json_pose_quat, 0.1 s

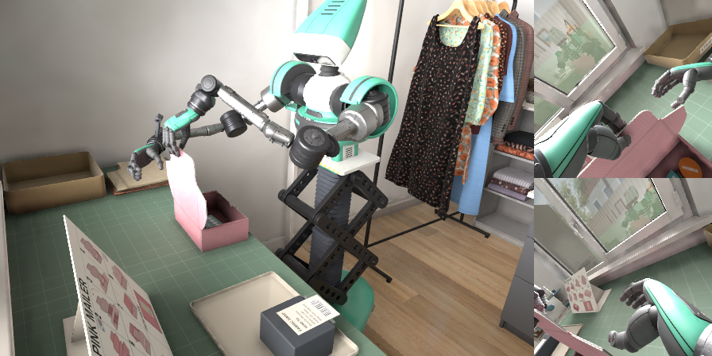R 652 -149 939, 0 96 -27, 100 0 0, 56, tips 15 12 125, 21 82 125, 4 82 125, -12 82 122, -27 85 109. L 602 -14 1034, 2 -1 -100, -97 22 -2, 0, tips 17 -42 123, 21 -54 125, 5 -51 124, -13 -48 121, -27 -51 109. Base. Camera 991 1095 1440, -50 -77 -39, -85 53 3
{"right": {"position": [0.652, -0.149, 0.939], "rotation": [0.429, -0.563, -0.563, -0.427], "gripper": 0.056, "thumb": [0.015, 0.012, 0.125], "index": [0.021, 0.082, 0.125], "middle": [0.004, 0.082, 0.125], "ring": [-0.012, 0.082, 0.122], "little": [-0.027, 0.085, 0.109]}, "left": {"position": [0.602, -0.014, 1.034], "rotation": [0.004, -0.623, 0.782, -0.009], "gripper": 0.000, "thumb": [0.017, -0.042, 0.123], "index": [0.021, -0.054, 0.125], "middle": [0.005, -0.051, 0.124], "ring": [-0.013, -0.048, 0.121], "little": [-0.027, -0.051, 0.109]}, "base": [0.000, 0.000, 0.000]}

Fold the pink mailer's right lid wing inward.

{"right": {"position": [0.655, -0.148, 0.937], "rotation": [0.429, -0.563, -0.563, -0.426], "index": [0.021, 0.083, 0.125], "middle": [0.004, 0.083, 0.125], "ring": [-0.012, 0.083, 0.122]}, "left": {"position": [0.602, -0.014, 1.024], "rotation": [0.001, -0.624, 0.782, -0.003], "thumb": [0.018, -0.074, 0.105], "index": [0.019, -0.031, 0.113], "middle": [0.005, -0.043, 0.120], "ring": [-0.011, -0.044, 0.119]}}
